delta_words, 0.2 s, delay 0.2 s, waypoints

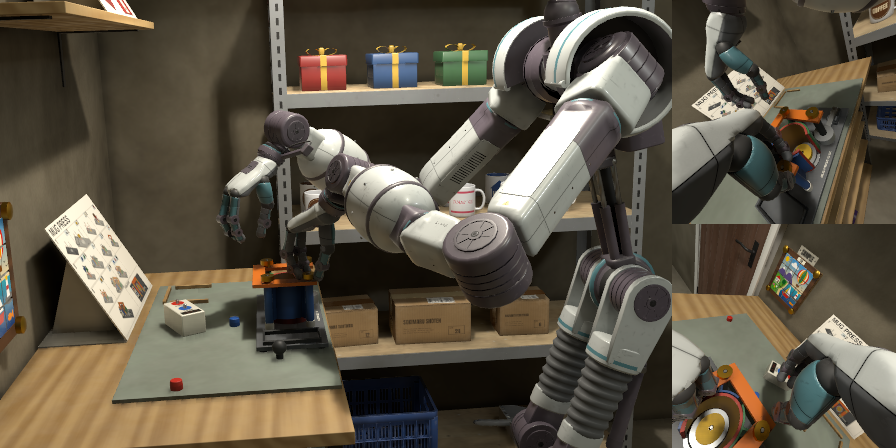R -209 404 1779, 0 100 0, -86 0 -51, 34, tips 21 31 153, 34 85 155, 9 85 155. L -70 474 1684, -4 100 2, 83 4 -55, 17, tips 23 -40 153, 34 -76 154, 9 -80 154. Base. Camera 623, -1 22 98, 100 3 0

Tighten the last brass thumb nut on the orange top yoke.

R right 1 up 1 near 1 open 1t500499500i500500500m500500500 L near 2 cw 26 close 14t500470488i498513495m500515494 B500500500
